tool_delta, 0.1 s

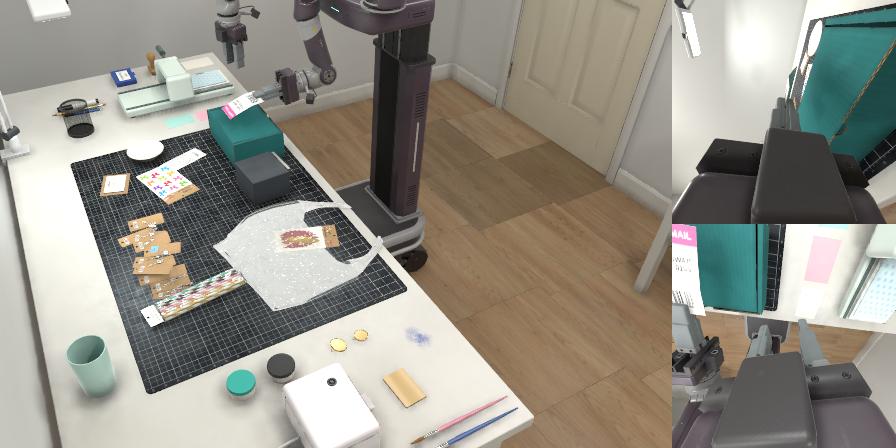R -318 812 1771, 1 100 0, -72 1 69, 40. L -236 858 1631, -88 10 -46, 9 99 5, 0. Base. Camera 1011, 0 64 77, 100 0 0

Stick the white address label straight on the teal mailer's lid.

R535475509499500511500 L498523502500500500499 B500500500
